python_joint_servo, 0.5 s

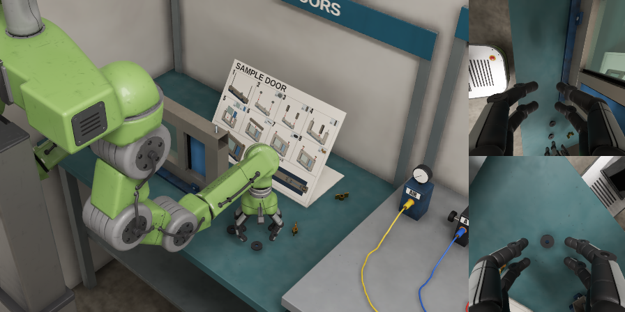R joints 0 -18 54 59 141 117 6, 463 -200 825, -1 0 -100, -70 71 0, 57, tips 19 -37 147, 18 36 147, -18 37 147, -18 -37 147. L joints -10 -46 45 110 35 -108 -134, 375 144 907, 34 -6 -94, 94 2 34, 28, tips 18 22 147, 18 -22 146, -18 -22 146, -18 21 147. Torso joints 777. Base. Camera -498 -970 2121, 57 51 -64, 67 -74 1
right.servo_j([0.006, -0.310, 0.938, 1.024, 2.459, 2.037, 0.107])
right.gripper.move(0.057)
right.move_thumb(0.019, -0.037, 0.147)
right.move_index(0.018, 0.036, 0.147)
right.move_middle(-0.018, 0.037, 0.147)
right.move_ring(-0.018, -0.037, 0.147)
left.servo_j([-0.183, -0.800, 0.786, 1.920, 0.603, -1.892, -2.344])
left.gripper.move(0.028)
left.move_thumb(0.018, 0.022, 0.147)
left.move_index(0.018, -0.022, 0.146)
left.move_middle(-0.018, -0.022, 0.146)
left.move_ring(-0.018, 0.021, 0.147)
torso.move(0.777)
base.move(0.000, 0.000, 0.000)

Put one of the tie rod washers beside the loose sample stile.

right.servo_j([0.005, -0.302, 0.911, 1.024, 2.478, 1.999, 0.127])
right.gripper.move(0.058)
right.move_middle(-0.018, 0.036, 0.147)
left.move_thumb(0.018, 0.021, 0.146)
left.move_index(0.018, -0.023, 0.146)
left.move_ring(-0.018, 0.021, 0.146)
